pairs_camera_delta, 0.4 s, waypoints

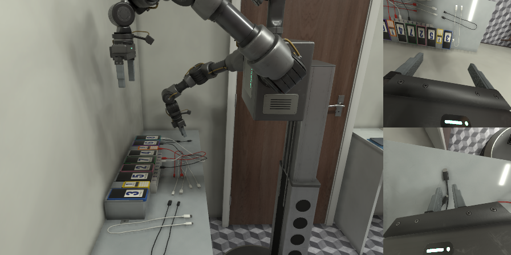R -51 45 1761, 33 83 45, 40 31 -86, 25. L -221 -161 919, 0 94 34, -6 34 -94, 110. Base. Camera 1502, 0 -94 -34

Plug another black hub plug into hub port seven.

R: position x=+31 y=+32 z=+26 rotation rx=+0.0 ry=+3.6 rz=+1.8 | L: position x=+0 y=+0 z=+0 | base forward=+0 left=+0 turn_left=+0.0
